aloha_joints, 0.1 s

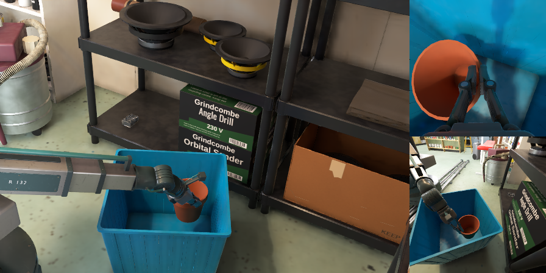R joints 40 73 77 79 19 -36 -11, 634 -433 125, 59 -24 -77, -59 -78 -20, 4. Torso joints 103. Base. Camera -434 -997 1264, 73 37 -58, 49 -87 6
[0.698, 1.272, 0.077, 0.079, 0.330, -0.635, -0.184, 0.05, 0.103, 0.000, 0.000, 0.000]

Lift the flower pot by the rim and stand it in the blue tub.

[0.704, 1.180, 0.084, 0.086, 0.375, -0.548, -0.222, 0.00, 0.103, 0.000, 0.000, 0.000]
